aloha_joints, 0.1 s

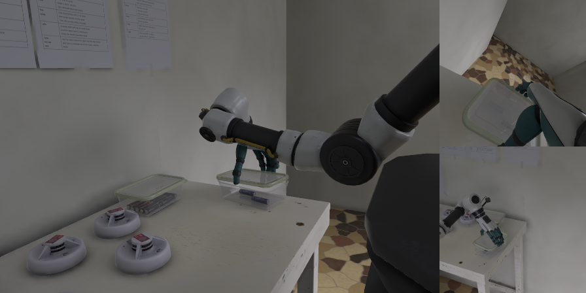R joints 35 13 67 -24 -102 87, 506 -441 67, 0 4 -100, -18 -98 -4, 96, tips 15 -17 119, 21 116 118, 4 117 118, -13 116 117, -28 109 98. Torso joints 374. Camera 132 342 344, 50 -84 -22, -86 -51 -4
[0.605, 0.234, 1.175, -0.420, -1.785, 1.526, 1.00, 0.015, -0.017, 0.119, 0.021, 0.116, 0.118, 0.004, 0.117, 0.118, -0.013, 0.116, 0.117, -0.028, 0.109, 0.098, 0.374]

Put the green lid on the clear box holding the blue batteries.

[0.592, 0.230, 1.184, -0.422, -1.782, 1.532, 1.00, 0.013, -0.001, 0.123, 0.020, 0.107, 0.121, 0.005, 0.116, 0.118, -0.013, 0.110, 0.119, -0.028, 0.109, 0.098, 0.374]
